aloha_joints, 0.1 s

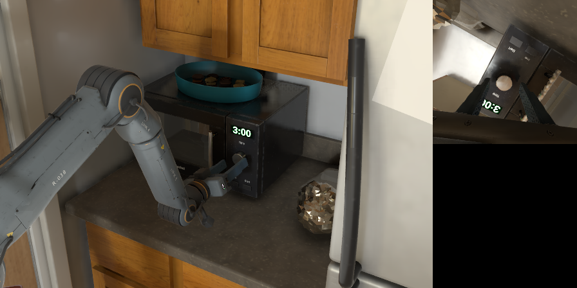R joints -44 60 98 0 -68 160, 624 595 1016, 71 70 0, -66 67 -35, 65. Torso joints 740. Camera 272 -750 1797, 20 87 -46, 98 -22 0
[-0.771, 1.054, 1.708, -0.007, -1.187, 2.786, 0.51, 0.740]

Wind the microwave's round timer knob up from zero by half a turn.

[-0.768, 1.003, 1.866, -0.010, -1.295, 2.786, 0.82, 0.740]
